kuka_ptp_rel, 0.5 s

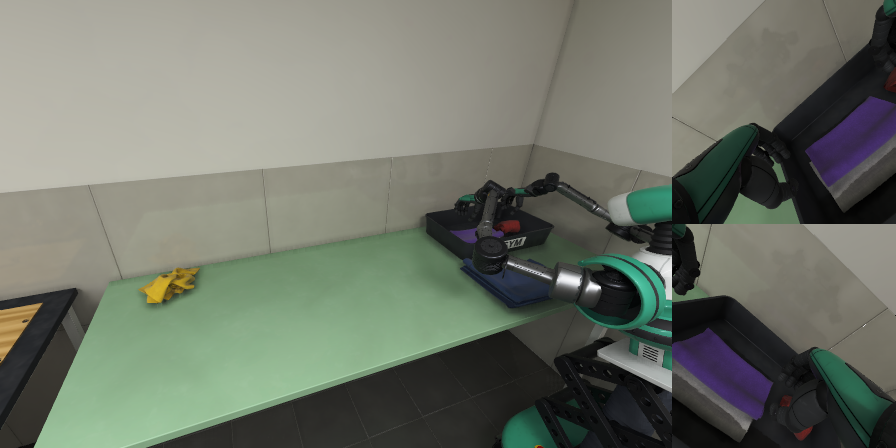R joints 95 32 -57 89 47 -83 41, 683 -110 187, 17 2 -99, 98 9 17, 32, tips 15 23 124, 21 70 125, 4 70 125, -12 70 121, -27 73 109. L joints 103 36 -68 87 57 -74 39, 691 124 189, 17 -2 -99, -97 15 -17, 31, tips 15 -24 124, 21 -70 126, 4 -70 125, -13 -70 121, -27 -72 109. Torso joints 143. Base. Camera -263 1133 774, 83 -33 -45, -37 -93 1

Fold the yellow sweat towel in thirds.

R: PTP_REL {A1 0.07, A2 -0.14, A3 -0.07, A4 -0.06, A5 -0.07, A6 -0.07, A7 0.05}
L: PTP_REL {A1 -0.05, A2 0.14, A3 0.04, A4 0.05, A5 0.07, A6 0.07, A7 -0.06}
SET_base({forward 0.0, left 16.7, turn_left -0.01})
